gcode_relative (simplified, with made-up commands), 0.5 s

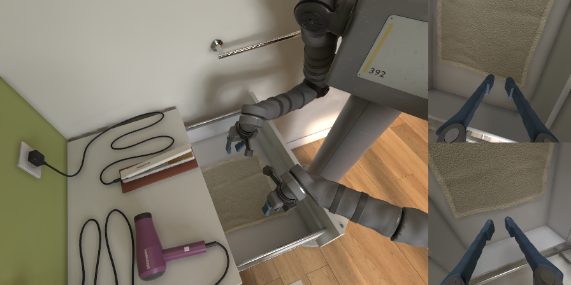R 249 -374 694, 5 -27 -96, 77 -60 21, 26. L 388 -127 680, 7 -15 -99, -84 53 -14, 26. Camera 693 -96 1536, -42 -36 -83, -57 82 -7

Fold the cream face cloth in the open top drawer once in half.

T1 G91 G1 X-0.2 Y10.0 Z-4.6 A0.6 B0.6 C0.9 S25.8
T2 G91 G1 X1.3 Y-3.7 Z-8.0 A0.4 B-0.3 C-1.7 S26.5
